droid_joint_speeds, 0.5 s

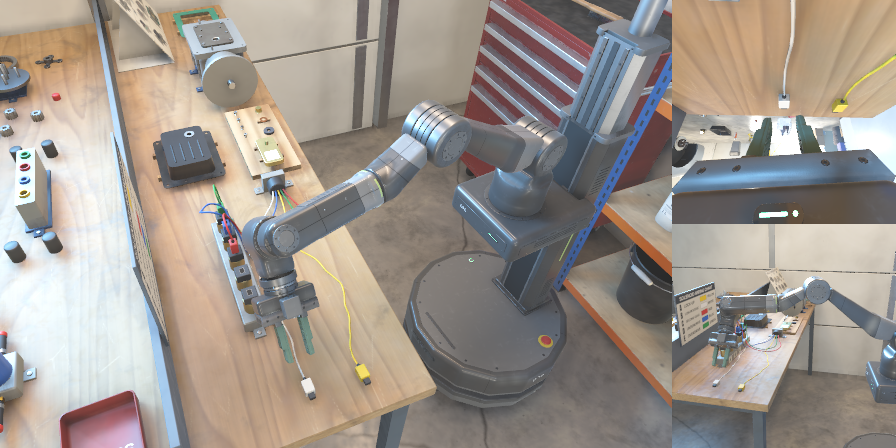R joints -9 69 23 40 80 94, 811 214 73, 5 65 -76, -100 0 -6, 32. Torso joints 403. Base. Camera 993 684 932, -33 -61 -72, -88 47 1

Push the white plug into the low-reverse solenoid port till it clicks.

[0.00, 0.07, 0.03, 0.14, -0.08, 0.08, 0.71, 0.000, 0.000, 0.000, 0.000]
